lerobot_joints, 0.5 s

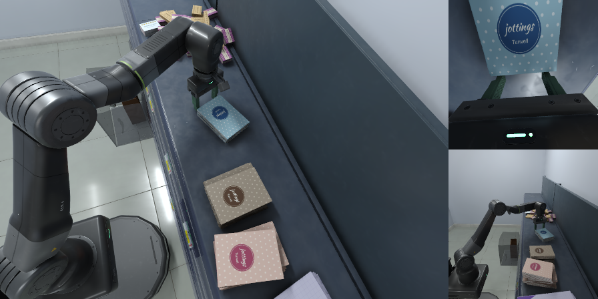R joints -37 48 41 -2 91 104, 625 328 21, 1 -4 -100, -92 -38 0, 70. Torso joints 485. Camera 461 -122 603, 25 39 -89, 93 -35 11
{"j1.pos": -36.5, "j2.pos": 48.4, "j3.pos": 40.9, "j4.pos": -2.1, "j5.pos": 91.3, "j6.pos": 103.9, "grip.pos": 64, "t1.pos": 485.4}

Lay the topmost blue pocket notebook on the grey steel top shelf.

{"j1.pos": -40.2, "j2.pos": 49.8, "j3.pos": 35.2, "j4.pos": -16.3, "j5.pos": 99.9, "j6.pos": 105.5, "grip.pos": 100, "t1.pos": 485.4}
